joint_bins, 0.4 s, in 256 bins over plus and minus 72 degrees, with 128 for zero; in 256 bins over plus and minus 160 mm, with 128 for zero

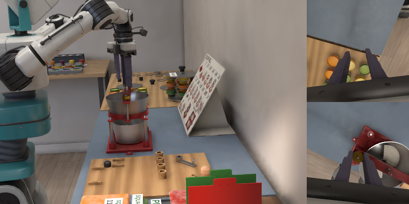R joints 122 -4 -110 72 -53 82 60, 446 67 214, 0 0 -100, 13 -99 0, 26. L joints 120 60 -117 85 -76 91 -56, 491 408 178, 1 0 -100, -98 -22 -1, 40. Torso joints 375. Base. Camera 150 -1562 571, 23 94 -26, 97 -25 -4

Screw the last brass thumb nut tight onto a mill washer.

129 127 126 128 130 127 141 0 128 128 128 128 128 128 128 80 128 128 128 128
